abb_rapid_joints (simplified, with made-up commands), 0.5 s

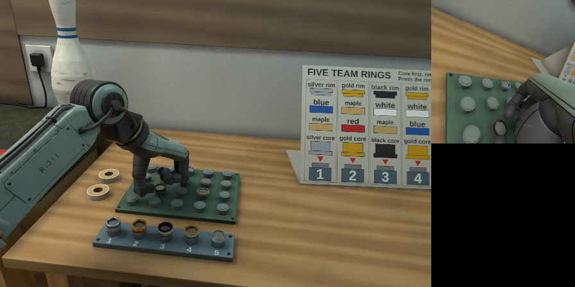R joints 38 5 113 -8 -82 11, 483 -323 22, 0 -1 -100, 64 -77 1, 19, tips 22 30 129, 23 83 130, 8 52 89, -13 49 79. Torso joints 661. Camera -110 -392 414, 90 -7 -42, -6 -100 4
MoveAbsJ [37.7,4.9,113.3,-7.8,-81.6,11.0], v10, fine, tool0;
g_MoveTo 18.7;
Set_thumb [22.2,29.6,128.6];
Set_index [23.0,82.6,130.2];
Set_middle [8.3,52.2,89.3];
Set_ring [-13.3,48.5,79.3];
Set_torso [661.1];

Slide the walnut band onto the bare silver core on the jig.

MoveAbsJ [37.6,5.0,113.2,-7.8,-81.6,11.1], v10, fine, tool0;
g_MoveTo 9.3;
Set_thumb [22.2,34.6,128.6];
Set_index [24.2,73.8,130.3];
Set_middle [8.4,52.2,89.5];
Set_ring [-13.3,48.6,79.4];
